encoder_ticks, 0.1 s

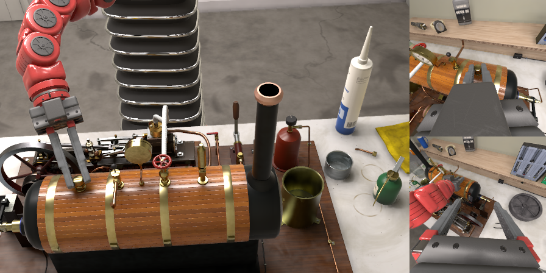R joints 64 25 -32 14 21 -33 156, 750 -206 1315, 60 51 -62, 54 -83 -16, 80. L joints -15 27 -7 3 -56 -21 69, 879 30 1167, 77 38 -50, 44 -90 -1, 16. Torso joints 841. Camera 1370 286 1782, -69 -5 -72, -5 100 -3
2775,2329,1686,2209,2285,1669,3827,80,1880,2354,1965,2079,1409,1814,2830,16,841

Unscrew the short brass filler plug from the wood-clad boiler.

2775,2329,1685,2210,2283,1668,3827,80,1895,2350,1956,2088,1414,1811,2811,32,841
